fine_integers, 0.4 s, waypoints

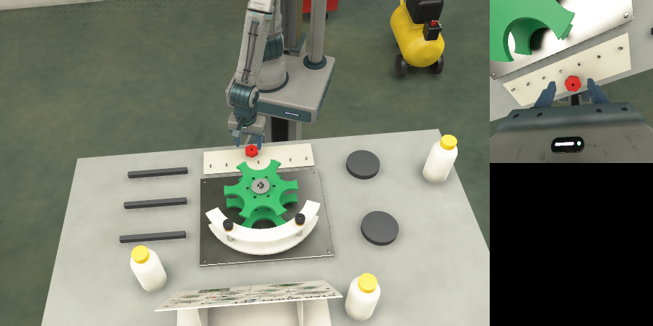R 403 51 89, 1 0 -100, 11 -99 0, 62. Base. Camera 1306 450 1259, -56 -26 -79, -34 94 -7
40315,5150,8905,31364,1740,92,6162,0,0,0

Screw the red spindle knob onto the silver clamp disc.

37177,4554,5006,31322,3051,-7,6161,1,0,5
